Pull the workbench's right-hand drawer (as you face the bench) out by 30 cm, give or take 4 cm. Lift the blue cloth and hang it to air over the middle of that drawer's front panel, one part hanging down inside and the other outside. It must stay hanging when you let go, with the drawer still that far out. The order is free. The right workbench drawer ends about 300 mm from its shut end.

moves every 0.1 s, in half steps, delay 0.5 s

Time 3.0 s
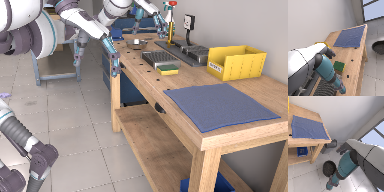C525 R463558433501600501591500458119t521486652i530630654m506630655e385523344 L503557555500600500409500542119t521514652i530370654m506370654e431567647

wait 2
R500502500 L500502500
Re500496500 Le497500500
hold
Re497488500 Le496494501
Re497490500 Le496496501
Re494484499 Le493494500
Re496486498 L500502500e493496500
Re496482498 Le493494500
R500504500e496482498 Le492494499
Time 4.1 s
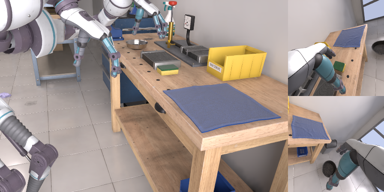C525 R463558433501600500591500458119t521486652i530630654m506630655e385522344 L503557555500600500409500542119t521514652i530370654m506370654e430567647

Re496480498 Le490494500
Re496478498 Le490494500
Re496480498 Le489494498
Re496476498 Le489492498
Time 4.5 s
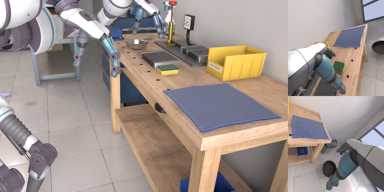C525 R463558433501600500591500458119t521486652i530630654m506630655e384519344 L503557555500600500409500542119t521514652i530370654m506370654e429566647

Re496476498 Le486492498
Re497476500 Le486492498
Re497476500 Le486492498
Re497476500 Le486492498
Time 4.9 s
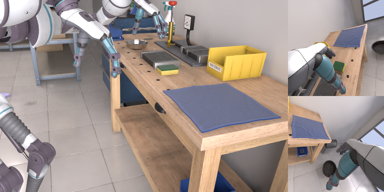C525 R463558433500600500591500458119t521486652i530630654m506630655e384515343 L503557555500600500409500542119t521514652i530370654m506370654e427564647

Re497476500 Le485492496
Re496474501 Le485490496
Re496474501 Le485490496
Re496476501 Le485490496
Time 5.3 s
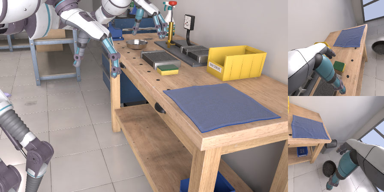C525 R463558433500600500591500458119t521486652i530630654m506630655e383510343 L503557555500600500409500542119t521514652i530370654m506370654e425563647

Re497476502 L498500501e484490495
Re497474502 Le482488496
R498500501e495472504 Le482486496
Re495472504 L500500500e482484496
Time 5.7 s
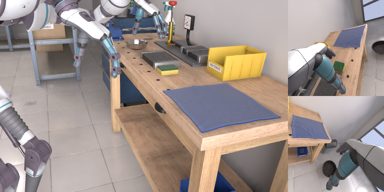C525 R464558433500600500591500458119t521486652i530630654m506630655e382505343 L504557555500600500409500542119t521514652i530370654m506370654e422561646

Re494470505 Le482482496
R500498500e494474505 Le484484495
R500498500e495478504 L500498500e486488495
Re495482504 Le490490497
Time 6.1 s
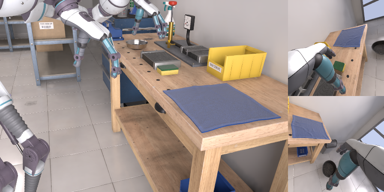C525 R463559433500600500591500458119t521486652i530630654m506630655e382500344 L503558555500600500409500542119t521514652i530370654m506370654e418558645

Re495484504 Le492492499
hold
R500494500e497490502 L500496500e494494499
Re498496501
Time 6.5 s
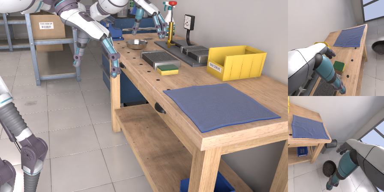C525 R463558433500600500591500458119t521486652i530630654m506630655e381494345 L503558555500600500409500542119t521514652i530370654m506370654e415555645

hold
hold
hold
hold
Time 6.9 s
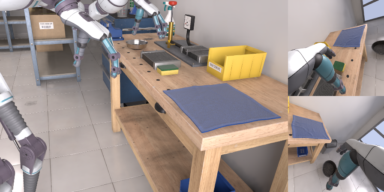C525 R463558433500600500591500458119t521486652i530630654m506630655e380491346 L503558555500600500409500542119t521514652i530370654m506370654e413553644

hold
Rt502501500i500501500
Rt530519503i501512495m500506499
Rt564554493i503523488m500521496
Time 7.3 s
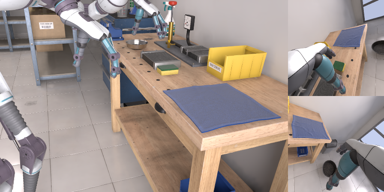C525 R463558433500600500591500458119t521486652i530630654m506630655e380490346 L503558555500600500409500542119t521514652i530370654m506370654e412553644

Rt572589470i506540473m500540487
Rt538608446i507537471m501548476
Rt490593446i505528474m501532481
R500500500t471556467i502512487
Rt483519490i501503496m500507493
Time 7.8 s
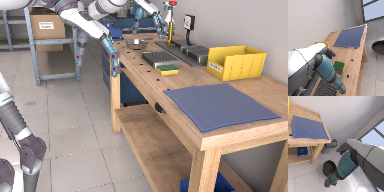C525 R463558433500600500591500458119t539496654i530635651m506634654e380490346 L503557555500600500409500542119t521514652i530370654m506370654e412553644

Rt494503499i499487510m500498501
Rt502497502i497460516m500472515
Rt502496503i496438508m500439517
Rt506494503i497444494m500433506
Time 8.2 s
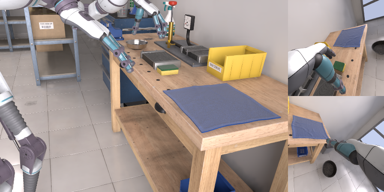C525 R463558433500600500591500458044t590614599i537673625m506683632e380490346 L503557555500600500409500542119t521514652i530370654m506370654e412553644

Rm500451493
hold
Ri500497498m500491495
Rt500500501
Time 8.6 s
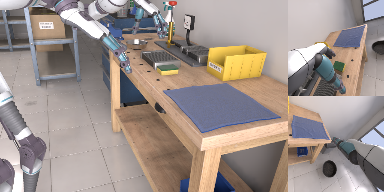C525 R463558433500600500591500458014t578623595i535645640m506668641e380490346 L503557555500600500409500542119t521514652i530370654m506370654e412553644

R502504503503502500500
R508522514515512504500
R513538528526520505500
R517546532532524506500
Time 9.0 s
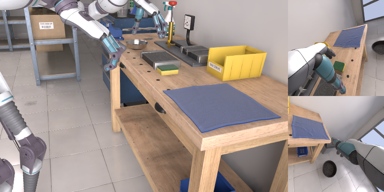C525 R463558433500600500591500458000t583618598i533601631m507607639e380490346 L503557555500600500409500542119t521514652i530370654m506370654e412553644

R520546533532524506500
R517546532532526506500e512544506
R515546534531526504500
R514546532531524504500
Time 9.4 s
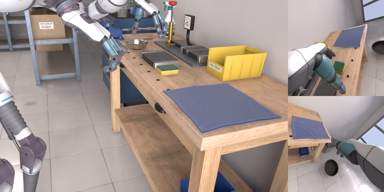C525 R464561435499600507588504453000t583618599i533600630m507605638e380492346 L503557555500600500409500542119t521514652i530370654m506370654e412553644

R514548532530524507500
R514548532532524506500
R515548534531524504500
R514548532531524504500
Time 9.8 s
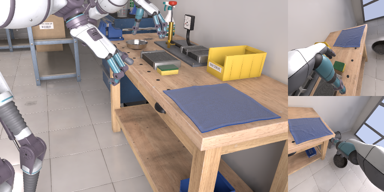C525 R468570443498596529578520441000t583618599i533600630m507605638e384502347 L503557555500600500409500542119t521514652i530370654m506370654e412553644

R515548534531526504500
R514548535532526506500
R514548535532524506500
R514546535532524506500e494554512
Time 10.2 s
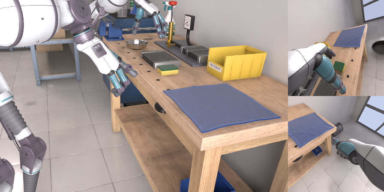C525 R471580451501587550566537435000t583618599i533600630m507605638e385513348 L504557555500600500409500542119t521514652i530370654m506370654e412553644

R515546534531526504500
R515544536529526505500
R515548536530524507500
R516546538532524506500
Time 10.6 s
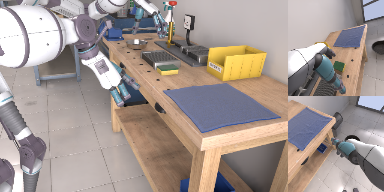C525 R474589458508574567553554434000t583618599i533600630m507605638e385525350 L503557555500600500409500542119t521514652i530370654m506370654e412553644

R518544537531526504500
R516542538531526504500
R517542540532526506500
R517542540532526506500
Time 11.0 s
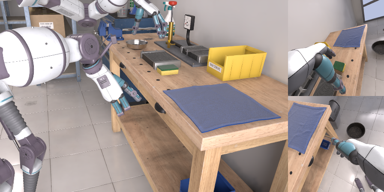C525 R478598466518559579539569440000t583618599i533600630m507605638e384537353 L503557555500600500409500542119t521514652i530370654m506370654e412553644

R519542541531526504500e489564531
R519538541531524504500e488564534
R519540541530524507500e485568539
R520538543530526507500e482572546
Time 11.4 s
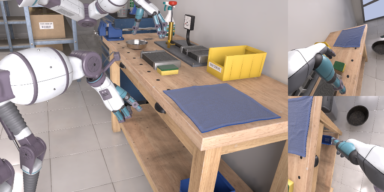C525 R482606474530541586527583451000t583618599i533600630m507605638e382550358 L503557555500600500409500542119t521514652i530370654m506370654e412553644

R523536543532526506500e482572549
R521538544532526506500e480574553
R520538543529526505500
R521536544529526505500
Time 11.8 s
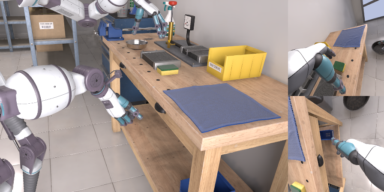C525 R487614483544523587516593467000t583618599i533600630m507605638e380564364 L503557555500600500409500542119t521514652i530370654m506370654e412553644

R521536544532526506500
R522536546532526506500
R522534546532526506500
R522534546530526507500
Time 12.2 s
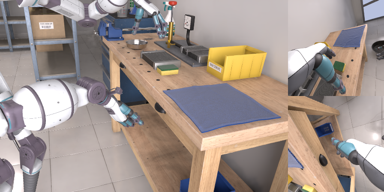C525 R492621492558507581507599487000t583618599i533600630m507605638e376578374 L503557555500600500409500542119t521514652i530370654m506370654e412553644

R520532540526524505500
R511518524515516504500
R503506508506506501500
hold
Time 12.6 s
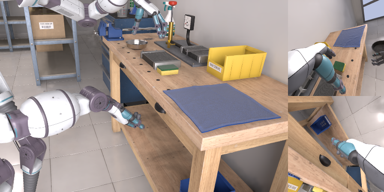C525 R497628500571492570503600508000t583618599i533600630m507605638e371593388 L503557555500600500409500542119t521514652i530370654m506370654e412553644

hold
R530504513e530490513
R558510524e559484528
R576510530e573478537
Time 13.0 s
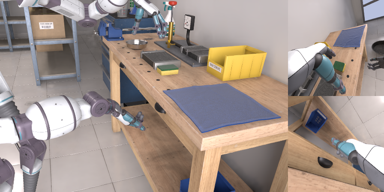C525 R501633506580485558502597523000t583618599i533600630m507605638e366605404 L503557555500600500409500542119t521514652i530370654m506370654e412553644

R571516527e566478538
R561506521e557478532
R543506517e545482526
R532504513e532488519
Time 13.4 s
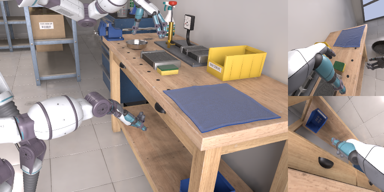C525 R504633508580484558502597523000t583618599i533600630m507605638e367604405 L503557555500600500409500542119t521514652i530370654m506370654e412553644

R528500511e528488517
R526500511e525488516
R524500509e522488513
R523496508i501502501m501502501
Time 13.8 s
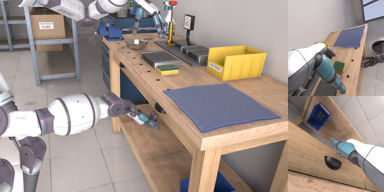C525 R518635513580484558502597523000t583618599i533600630m507605638e381600412 L504557555500600500409500542119t521514652i530370654m506370654e412553644

Ri501503502m501503502
Rm501504503 L506504501
Ri501504503
R519494506i502504504m502505504
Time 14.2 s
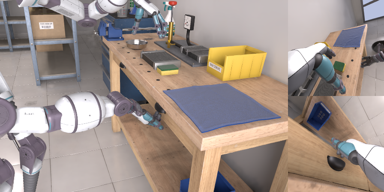C525 R522636515580486558501597523000t583618599i532599628m506603636e387597415 L503557555500600500409500542119t521514652i530370654m506370654e412553644

R513482500i502505504
R506468498m502505504
R504460495
R502458496i501500502
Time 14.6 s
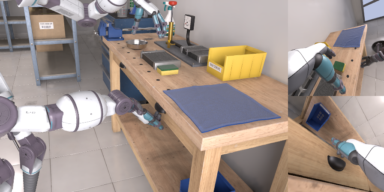C525 R522636515580488559498598522000t583618599i532598628m506603635e388596415 L503557555500600500409500542119t521514652i530370654m506370654e412553644

R502464499i500499501m500499501
R500474500i500498501m500498501
R488486497i500498500m499497500
R473494491i499498499
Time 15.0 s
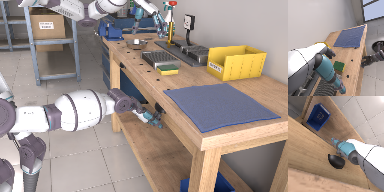C525 R522633514580488558499598522000t583618599i534604631m508608638e387597414 L503557555500600500409500542119t521514652i530370654m506370654e412553644

R460500483m499498499
R448502477i499498498m499497498e454516469
R417502467i499497497m499496497e432520453
R393500458i499497497m499496496e412524444
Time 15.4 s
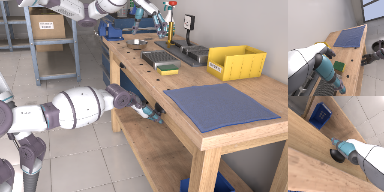C525 R521627513580486558501597522000t583618599i534603632m508608639e386597413 L503557555500600500409500542119t521514652i530370654m506370654e412553644

R384500452e400522440
R388500454e401516442
R391500455e401510445
R390502458e401504445
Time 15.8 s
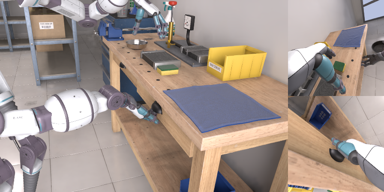C525 R514627511580484558503597523000t583618599i534602631m507607639e380600410 L504558555499600500409500542119t521514652i530370654m506370654e412553644

R389500456e399498446
R388500454e397492447
R388500454e397488447
R393500458m501499499e401484452
